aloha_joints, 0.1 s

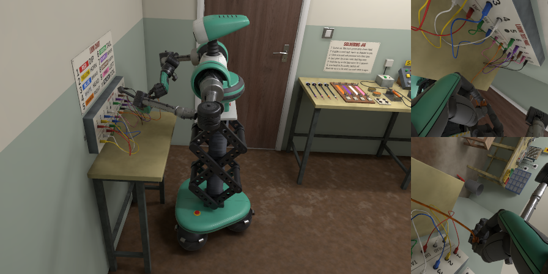R joints 82 19 -75 129 50 -63 -45, 339 169 1107, 81 38 -45, -55 76 -34, 0, tips 15 38 124, 16 58 125, 7 44 66, -10 41 58, -22 41 53. L joints -47 83 49 123 138 -64 81, 352 187 1103, -20 -98 3, -37 10 92, 0, tips 15 -36 124, 16 -58 125, 7 -45 63, -10 -43 55, -22 -41 51. Torso joints 291. Base. Camera 35 1625 1768, 1 -85 -52, -100 -3 4
[-0.815, 1.445, 0.859, 2.138, 2.417, -1.123, 1.419, 0.00, 0.015, -0.036, 0.124, 0.016, -0.058, 0.125, 0.007, -0.045, 0.063, -0.010, -0.043, 0.055, -0.022, -0.041, 0.051, 1.423, 0.326, -1.316, 2.250, 0.865, -1.097, -0.792, 0.00, 0.015, 0.038, 0.124, 0.016, 0.058, 0.125, 0.007, 0.044, 0.066, -0.010, 0.041, 0.058, -0.022, 0.041, 0.053, 0.291, 0.000, 0.000, 0.000]

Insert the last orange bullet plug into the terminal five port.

[-0.816, 1.445, 0.859, 2.137, 2.417, -1.124, 1.419, 0.00, 0.015, -0.037, 0.124, 0.016, -0.057, 0.125, 0.007, -0.045, 0.063, -0.010, -0.043, 0.055, -0.021, -0.041, 0.051, 1.423, 0.327, -1.316, 2.250, 0.865, -1.098, -0.791, 0.00, 0.018, 0.064, 0.112, 0.021, 0.031, 0.112, 0.007, 0.044, 0.063, -0.010, 0.042, 0.057, -0.022, 0.042, 0.051, 0.291, 0.000, 0.000, 0.000]
